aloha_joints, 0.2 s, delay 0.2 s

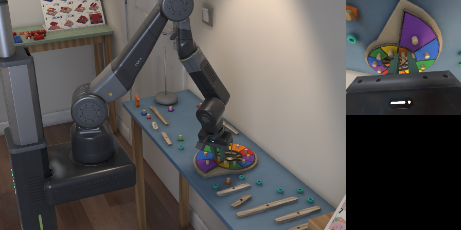R joints 15 48 101 44 24 -92, 489 -102 39, 29 21 -93, -59 80 0, 19. Torso joints 481. Base. Camera -278 -1510 981, 35 83 -44, 92 -39 -2
[0.269, 0.838, 1.763, 0.770, 0.416, -1.599, 0.17, 0.481, 0.000, 0.000, 0.000]

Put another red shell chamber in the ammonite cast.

[0.106, 0.739, 1.790, 0.500, 0.420, -1.142, 0.23, 0.481, 0.000, 0.000, 0.000]
